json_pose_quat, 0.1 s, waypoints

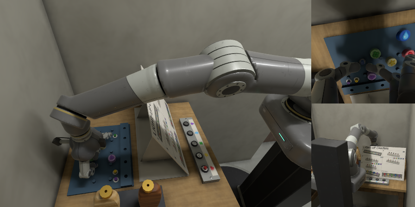R 789 115 857, -1 -5 -100, 1 -100 5, 13, tips 0 -19 158, 30 119 162, 0 17 160, -30 125 157. Base. Camera 559 451 1451, 2 -77 -64, -100 -6 4
{"arm": {"position": [0.789, 0.115, 0.857], "rotation": [0.027, 1.000, 0.007, -0.003], "gripper": 0.013, "thumb": [0.000, -0.019, 0.158], "index": [0.030, 0.119, 0.162], "middle": [0.000, 0.017, 0.160], "ring": [-0.030, 0.125, 0.157]}, "base": [0.000, 0.000, 0.000]}

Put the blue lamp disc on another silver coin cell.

{"arm": {"position": [0.789, 0.116, 0.845], "rotation": [0.027, 1.000, 0.004, -0.003], "gripper": 0.014, "index": [0.030, 0.124, 0.156], "middle": [0.000, 0.017, 0.161], "ring": [-0.030, 0.124, 0.157]}}
